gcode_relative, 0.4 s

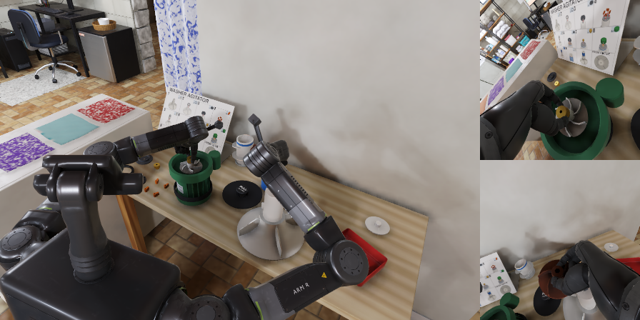R 612 -159 366, 55 56 -62, 71 -70 0, 11, tips 15 29 124, 15 65 125, 7 45 63, -10 43 56, -22 42 51. L 673 162 201, 1 0 -100, -55 -83 -1, 9, tips 15 -29 124, 16 -63 125, 6 -44 66, -10 -40 58, -21 -40 53. Base. Camera -158 -365 928, 74 28 -61, 37 -93 2

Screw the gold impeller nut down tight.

T1 G91 G1 X-0.1 Y0.3 Z0.1 A0.0 B0.0 C0.0 S0.0
T2 G91 G1 X-0.4 Y-0.3 Z-1.2 A0.0 B0.2 C-40.8 S0.0
T2 M100 (thumb) 0.2 1.9 0.3
T2 M100 (middle) 0.1 -1.1 -3.4
T2 M100 (ring) -0.9 -1.6 -1.4
T2 M100 (little) -0.3 -0.8 -1.2
